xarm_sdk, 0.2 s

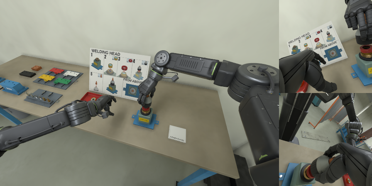R 500 -81 179, 1 5 -100, -60 80 3, 45, tips 12 9 105, 20 66 105, 5 67 106, -9 36 47, -18 35 42. L 501 83 145, 18 -37 -91, -95 16 -25, 39, tips 13 -4 104, 13 -75 105, 6 -36 62, -8 -34 56, -18 -33 50. Base. Head -6 45. Camera 135 -7 603, 70 -7 -71, -11 -99 0
right.set_servo_cartesian([499.7, -81.3, 179.2, 178.1, 1.9, -143.4])
right.set_gripper_position(475)
right.move_thumb(12.4, 8.8, 104.8)
right.move_index(20.0, 66.0, 105.5)
right.move_middle(5.4, 66.8, 105.6)
right.move_ring(-8.8, 35.8, 46.6)
right.move_little(-18.3, 35.1, 42.4)
left.set_servo_cartesian([500.9, 83.3, 144.8, -164.6, -18.6, -104.7])
left.set_gripper_position(412)
left.move_thumb(12.7, -3.8, 104.2)
left.move_index(12.9, -74.7, 105.5)
left.move_middle(5.6, -36.1, 62.0)
left.move_ring(-8.2, -33.8, 55.7)
left.move_little(-17.8, -32.7, 49.8)
base.move(0.0, 0.0, 0.0)
head.move(-6.0, 45.1)

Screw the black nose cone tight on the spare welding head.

right.set_servo_cartesian([498.8, -77.8, 163.6, 179.9, 1.0, -139.1])
right.set_gripper_position(318)
right.move_thumb(13.9, 31.4, 100.7)
right.move_index(18.7, 55.0, 103.9)
right.move_middle(5.5, 55.8, 103.3)
right.move_ring(-9.0, 36.0, 46.3)
right.move_little(-18.0, 35.1, 42.3)
left.set_servo_cartesian([500.2, 92.6, 143.1, -163.1, -18.3, -105.1])
left.set_gripper_position(411)
left.move_thumb(12.7, -3.9, 104.2)
left.move_index(12.5, -75.2, 105.4)
left.move_middle(5.6, -36.1, 61.9)
left.move_ring(-8.3, -33.6, 54.9)
left.move_little(-18.1, -33.1, 49.4)
base.move(-0.1, 0.0, 0.0)
